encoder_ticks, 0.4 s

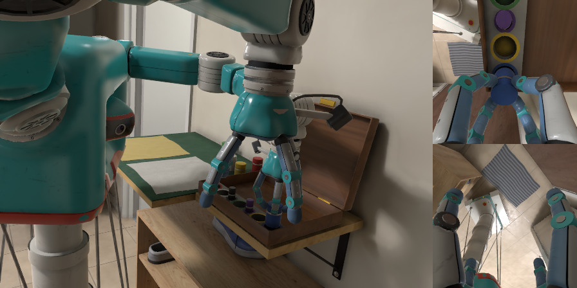R joints 122 91 -107 126 -65 82 25, 342 -332 240, -1 -1 -100, -90 -43 1, 126, tips 0 -73 123, 72 0 123, 0 72 123, -72 0 123. L joints 93 9 -82 62 -86 84 141, 467 -54 81, -1 3 -100, 33 94 2, 28, tips 0 20 122, 22 0 123, 0 -21 122, -20 0 123. Torso joints 481. Base. Camera 226 -760 427, 14 95 -29, 99 -12 8
3434,3086,827,3481,1306,2986,2338,126,0,-73,123,72,0,123,0,72,123,-72,0,123,3108,2147,1120,2751,1071,3003,3657,28,0,20,122,22,0,123,0,-21,122,-20,0,123,481,0,0,2048

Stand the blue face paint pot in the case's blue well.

3434,3087,827,3481,1306,2986,2338,126,0,-73,123,72,0,123,0,72,123,-72,0,123,3099,2140,1113,2742,1065,2993,3653,14,0,11,118,8,1,117,0,-7,116,-7,1,117,481,0,0,2048
